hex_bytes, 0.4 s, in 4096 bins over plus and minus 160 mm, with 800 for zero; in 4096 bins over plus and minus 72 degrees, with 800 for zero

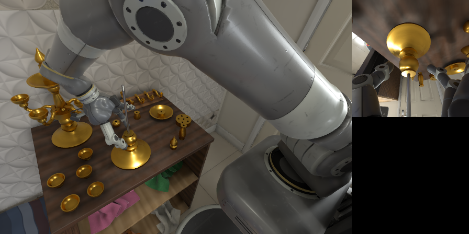R -151 455 444, 44 90 8, -12 -4 99, 81, tips 0 -53 176, 30 124 157, 0 52 178, -30 121 160. Base. Camera 571, 5 63 77, 100 -8 0

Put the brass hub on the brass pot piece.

7DEBA56CF8119A17FD6B6800800800800800800800800800800800800800800800
